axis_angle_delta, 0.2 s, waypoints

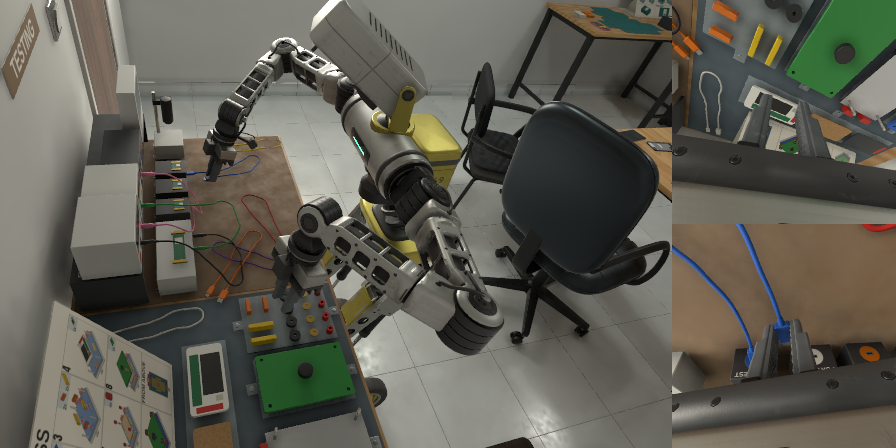R 426 -276 41, 30 7 -95, -21 98 0, 15. L 354 299 184, 25 7 -97, -25 97 0, 26. Base. Camera 523 797 902, -32 -65 -69, -94 30 15

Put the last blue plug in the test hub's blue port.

right position: 1.8 -0.1 3.9; rotation: 0.00 0.00 -1.00 3.5; gripper: 0.0
left position: 0.0 0.0 0.0
base: 0.0 0.0 0.0
